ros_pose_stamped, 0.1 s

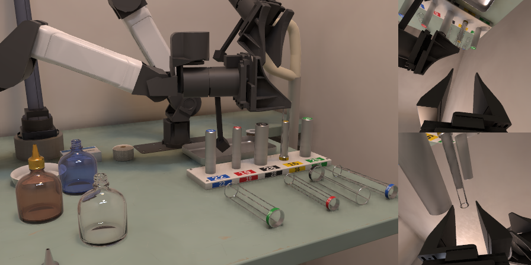R 293 421 132, 33 94 1, -94 33 1, 46. L 200 456 202, 80 7 -60, -19 97 -13, 46. Camera 954 -94 290, -86 44 -26, 45 89 0
right_pose: {position: {x: 0.2933, y: 0.4207, z: 0.1323}, orientation: {x: -0.402, y: 0.576, z: 0.415, w: 0.578}}
right_gripper: {position: 0.0459}
left_pose: {position: {x: 0.1998, y: 0.4556, z: 0.2021}, orientation: {x: -0.114, y: 0.886, z: -0.017, w: 0.449}}
left_gripper: {position: 0.0462}

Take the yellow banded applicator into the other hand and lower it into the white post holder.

right_pose: {position: {x: 0.2881, y: 0.4045, z: 0.1518}, orientation: {x: -0.405, y: 0.579, z: 0.412, w: 0.575}}
right_gripper: {position: 0.0453}
